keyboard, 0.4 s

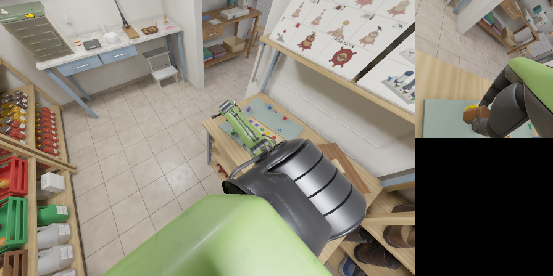R 133 693 592, 30 95 3, -9 0 100, 8, tips 15 29 124, 15 60 126, 7 45 63, -10 43 56. Base. Camera 1660, 0 85 53, 100 0 0

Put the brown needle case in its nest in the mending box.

> d7 r3 s62 q3 l2 x8
